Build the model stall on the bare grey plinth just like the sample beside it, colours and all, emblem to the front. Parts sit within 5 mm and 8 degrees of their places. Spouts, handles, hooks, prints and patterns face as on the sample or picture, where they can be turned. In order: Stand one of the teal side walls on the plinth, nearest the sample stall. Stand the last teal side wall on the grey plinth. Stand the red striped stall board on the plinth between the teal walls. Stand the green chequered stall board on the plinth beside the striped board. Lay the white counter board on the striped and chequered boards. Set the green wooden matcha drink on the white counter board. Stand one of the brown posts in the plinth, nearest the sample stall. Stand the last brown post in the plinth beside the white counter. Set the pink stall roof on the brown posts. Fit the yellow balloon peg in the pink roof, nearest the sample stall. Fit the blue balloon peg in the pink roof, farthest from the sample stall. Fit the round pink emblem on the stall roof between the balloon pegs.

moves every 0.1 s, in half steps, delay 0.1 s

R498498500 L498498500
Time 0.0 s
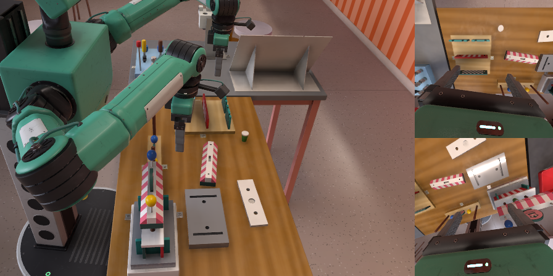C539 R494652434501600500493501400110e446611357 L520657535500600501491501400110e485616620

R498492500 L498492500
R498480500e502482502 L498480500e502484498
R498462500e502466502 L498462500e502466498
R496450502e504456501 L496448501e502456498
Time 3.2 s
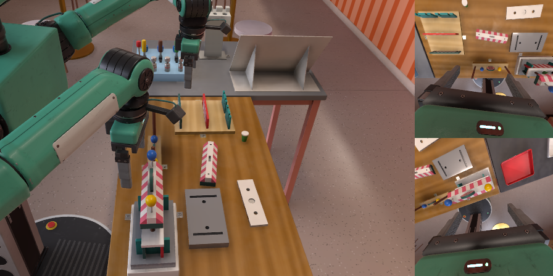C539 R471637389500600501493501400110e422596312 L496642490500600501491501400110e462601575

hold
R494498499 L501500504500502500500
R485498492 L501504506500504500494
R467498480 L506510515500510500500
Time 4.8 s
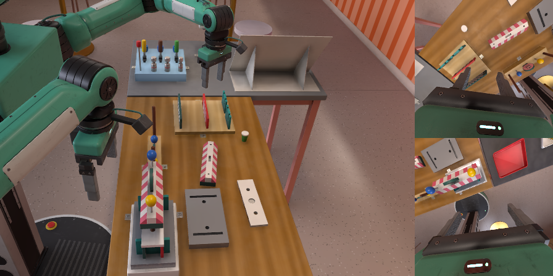C539 R457636380501600500493501400110e410602304 L516662516500600500428500431054e457617587

L532536548502538498491
L535534550500538498500
L533534550500538500492
L533538550500538500500
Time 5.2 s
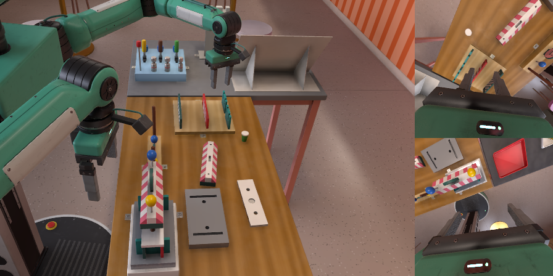C539 R457637380501600500493500400110e410602304 L524670526500600500412500453037e455622590

L532544548500538498492e500514502
L532558546500536498500
L530572543502534498497
L522586533502526500500
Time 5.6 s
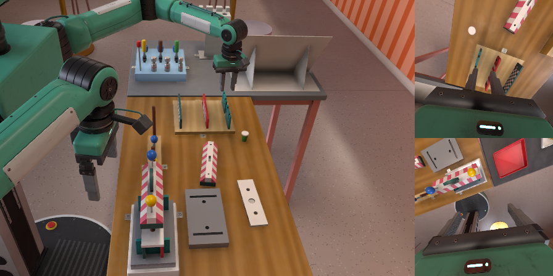C539 R457636380501600500493500400110e410603304 L531681536499600500402499479026e455626591

L513590525500516500500
L505576511500508498500
L501558504e505518495
L498534500
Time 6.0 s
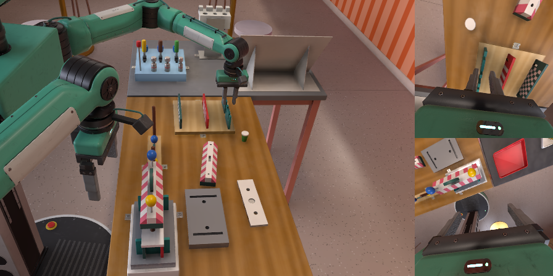C539 R457636380500600500493500400110e410603304 L534699540500600500401500489026e455633591

L498514500500500500500
L498504500
hold
hold
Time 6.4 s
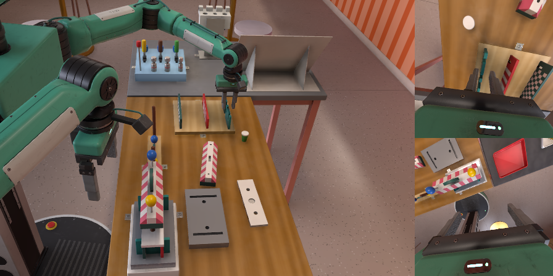C539 R457636380501600500493500400110e410602304 L534703541500600500401500490026e456634591

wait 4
R496498499 L496496499
hold
hold
hold
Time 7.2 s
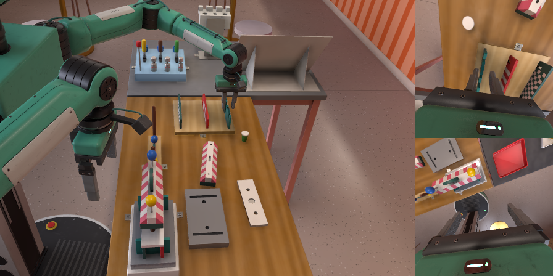C539 R457636380501600500493500400110e410603303 L534702540500600500401500490026e456634591

hold
L500502500
L502508498500502500500
L503522496
L503534496
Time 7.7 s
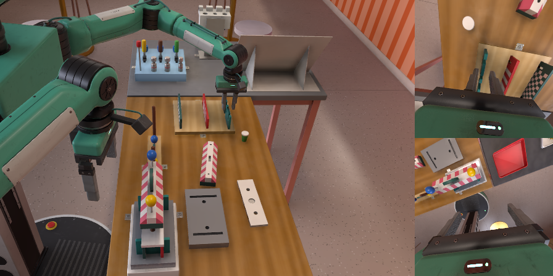C539 R457636380501600500493500400110e410603303 L534704540500600500400500490026e456635591

L502540498
L500536500500500500500
R496498501 L498526500
L498514498
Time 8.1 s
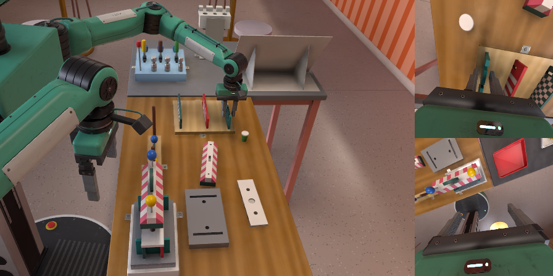C539 R457636380500600500493500400110e410603303 L535712540499600500400499490026e457638589

L498504498
L498500500
L498498500500500500474
hold
